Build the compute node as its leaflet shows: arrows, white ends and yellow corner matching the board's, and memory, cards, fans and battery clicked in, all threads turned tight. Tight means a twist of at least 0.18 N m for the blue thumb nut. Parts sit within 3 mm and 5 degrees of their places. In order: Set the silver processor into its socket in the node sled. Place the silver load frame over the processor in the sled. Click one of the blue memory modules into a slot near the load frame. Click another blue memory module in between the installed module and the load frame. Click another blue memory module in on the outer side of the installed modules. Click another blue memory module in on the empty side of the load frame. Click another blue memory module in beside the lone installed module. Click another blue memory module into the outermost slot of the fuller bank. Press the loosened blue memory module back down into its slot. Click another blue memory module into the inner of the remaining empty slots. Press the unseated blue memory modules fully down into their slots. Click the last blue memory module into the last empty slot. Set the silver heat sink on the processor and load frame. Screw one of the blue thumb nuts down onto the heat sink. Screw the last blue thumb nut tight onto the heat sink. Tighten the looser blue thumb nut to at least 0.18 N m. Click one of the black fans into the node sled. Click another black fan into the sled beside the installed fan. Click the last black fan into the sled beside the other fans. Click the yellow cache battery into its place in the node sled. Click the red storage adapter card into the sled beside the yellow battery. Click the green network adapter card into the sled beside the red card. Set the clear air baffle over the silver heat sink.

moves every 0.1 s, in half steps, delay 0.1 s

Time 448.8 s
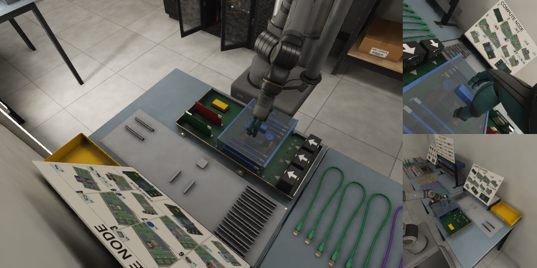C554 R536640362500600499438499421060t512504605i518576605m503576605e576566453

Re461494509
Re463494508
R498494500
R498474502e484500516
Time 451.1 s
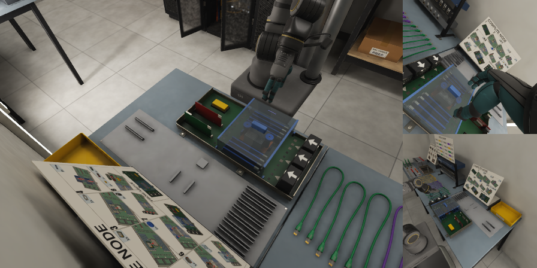C554 R545614373500600499438499421060t512504605i518576605m503576605e572569473

hold
hold
hold
hold
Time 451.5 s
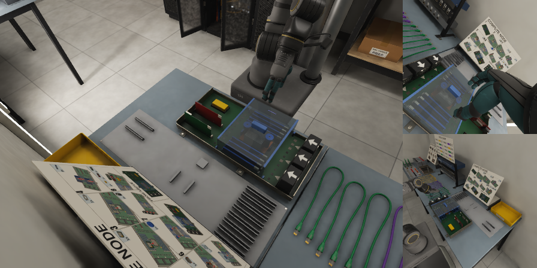C554 R545614373500600499438499421060t512504605i518576605m503576605e572569473

hold
hold
hold
hold
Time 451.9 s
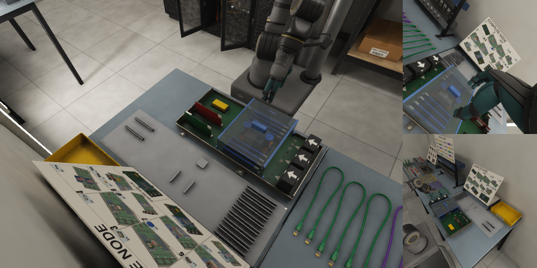C554 R545614373500600499438499421060t512504605i518576605m503576605e572569473

done
